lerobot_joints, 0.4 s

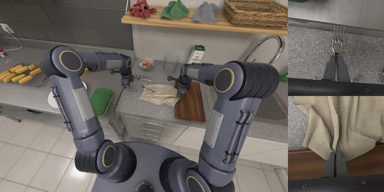R joints -27 44 -24 87 -5 55 102, 519 -133 44, 0 0 -100, 100 0 0, 2. L joints 6 36 11 88 -30 61 -68, 519 226 52, 0 0 -100, 100 5 0, 5. Torso joints 540. Base. Head 11 54. Camera 45 15 635, 58 12 -81, 20 -98 0
{"right_j1.pos": -27.2, "right_j2.pos": 43.6, "right_j3.pos": -23.7, "right_j4.pos": 87.3, "right_j5.pos": -4.7, "right_j6.pos": 55.0, "right_j7.pos": 101.7, "right_grip.pos": 2, "left_j1.pos": 6.0, "left_j2.pos": 36.4, "left_j3.pos": 10.6, "left_j4.pos": 88.2, "left_j5.pos": -30.5, "left_j6.pos": 60.7, "left_j7.pos": -67.9, "left_grip.pos": 4, "t1.pos": 540.4, "forward.pos": 0.0, "left.pos": 0.0, "turn_left.pos": 0.0, "pan.pos": 11.4, "tilt.pos": 53.7}

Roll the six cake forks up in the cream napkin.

{"right_j1.pos": -27.2, "right_j2.pos": 43.6, "right_j3.pos": -23.7, "right_j4.pos": 87.4, "right_j5.pos": -4.7, "right_j6.pos": 55.0, "right_j7.pos": 101.7, "right_grip.pos": 0, "left_j1.pos": 0.9, "left_j2.pos": 48.8, "left_j3.pos": 11.0, "left_j4.pos": 68.6, "left_j5.pos": -30.6, "left_j6.pos": 68.3, "left_j7.pos": -68.7, "left_grip.pos": 2, "t1.pos": 540.4, "forward.pos": 0.0, "left.pos": 0.2, "turn_left.pos": 0.0, "pan.pos": 11.4, "tilt.pos": 53.7}
